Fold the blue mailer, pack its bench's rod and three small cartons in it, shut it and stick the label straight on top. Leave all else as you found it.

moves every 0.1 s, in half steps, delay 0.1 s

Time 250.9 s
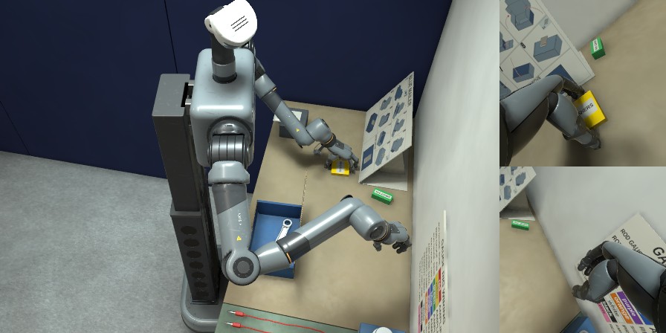C550 R593824443500600500594500534032t517523623i526571625m506571625r485571621e486786406 L583897578500600500401500517094t517508623i529398625m506398625r487460567e494802621

Li499510500m500511500
Lt500490500i499509500m500511500
Lt500497500i499510500m500511500
Lt500499500i500498500m500500499
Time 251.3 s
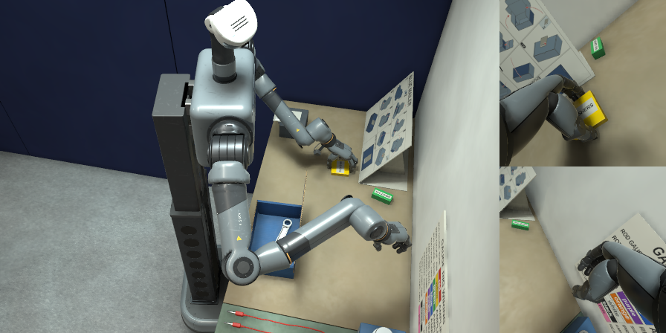C550 R593824443500600500594500534032t517523623i526571625m506571625r485571621e486786406 L583897578500600500401500517069t517495624i528409625m506409625r487460567e494802621

Lt500492500i500499500m500500499r500500499
Lt501483499i501500500m500501499r500500497
Lt501481499i500506500m500507500
Lt501485499i499508500m500509500r500500497
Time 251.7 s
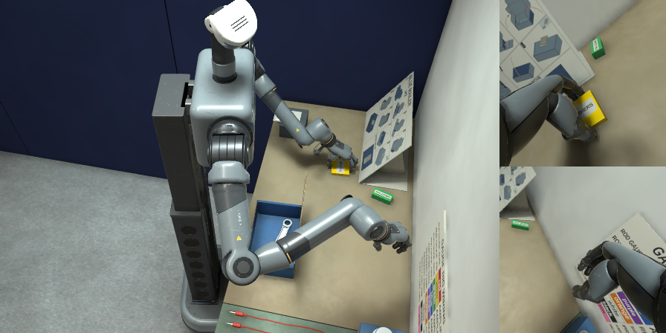C550 R593824443500600500594500534032t517523623i526571625m506571625r485571621e486786406 L583897578500600500401500517068t517492624i528408625m506408624r487460565e494802621

L500492500t501485499i499510500m500511499r500500497
L500480500r500500497
L496456500m500510499r500500497
L490424496r500500497e498460546
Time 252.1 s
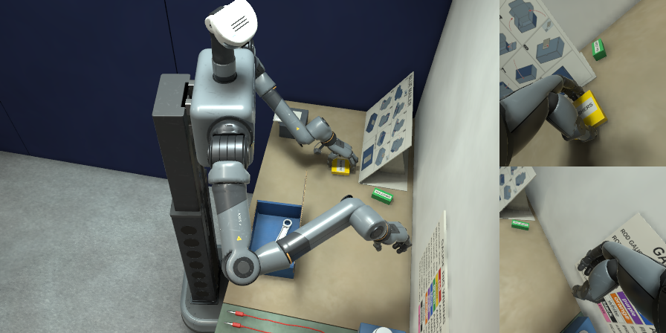C550 R593824443500600500594500534032t517523623i526571625m506571625r485571621e486786406 L583894578500600500401500517067t517493624i528409625m506410624r487460561e494801623

L470418488500506500500e488454550
L438440472500512500500r500499497e470464540
L412464462500516500500e456474526
L402476457500518500500e450480520
